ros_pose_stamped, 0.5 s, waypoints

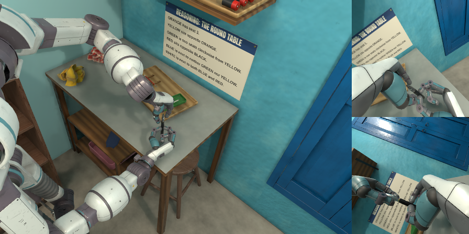R 571 192 105, 14 96 25, 99 -14 2, 0, tips 24 43 134, 27 68 136, 8 56 79. L 565 192 173, 0 -1 -100, -82 -57 1, 18, tips 21 -31 153, 23 -85 155, 9 -54 93. Base. Camera 368 -681 1110, 20 67 -72, 98 -20 8
right_pose: {position: {x: 0.5706, y: 0.1922, z: 0.1049}, orientation: {x: -0.459, y: -0.408, z: -0.601, w: 0.511}}
right_gripper: {position: 0.0000}
right_thumb: {thumb_x: 0.0242, thumb_y: 0.0426, thumb_z: 0.1339}
right_index: {index_x: 0.0272, index_y: 0.0685, index_z: 0.1362}
right_middle: {middle_x: 0.0084, middle_y: 0.0559, middle_z: 0.0788}
left_pose: {position: {x: 0.5654, y: 0.1918, z: 0.1728}, orientation: {x: 0.887, y: -0.461, z: 0.002, w: 0.005}}
left_gripper: {position: 0.0184}
left_thumb: {thumb_x: 0.0212, thumb_y: -0.0309, thumb_z: 0.1530}
left_index: {index_x: 0.0226, index_y: -0.0849, index_z: 0.1549}
left_middle: {middle_x: 0.0090, middle_y: -0.0544, middle_z: 0.0925}
base: {forward: 0.0000, left: 0.0000, turn_left: 0.000}

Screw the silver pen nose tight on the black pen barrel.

right_pose: {position: {x: 0.5702, y: 0.1926, z: 0.1053}, orientation: {x: -0.459, y: -0.408, z: -0.601, w: 0.511}}
right_thumb: {thumb_x: 0.0246, thumb_y: 0.0536, thumb_z: 0.1289}
right_index: {index_x: 0.0294, index_y: 0.0574, index_z: 0.1292}
right_middle: {middle_x: 0.0084, middle_y: 0.0560, middle_z: 0.0787}
left_pose: {position: {x: 0.5655, y: 0.1898, z: 0.1750}, orientation: {x: 0.891, y: -0.454, z: 0.001, w: 0.001}}
left_gripper: {position: 0.0114}
left_thumb: {thumb_x: 0.0212, thumb_y: -0.0349, thumb_z: 0.1530}
left_index: {index_x: 0.0236, index_y: -0.0785, index_z: 0.1549}
left_middle: {middle_x: 0.0089, middle_y: -0.0545, middle_z: 0.0927}
base: {forward: -0.0001, left: 0.0001, turn_left: 0.000}
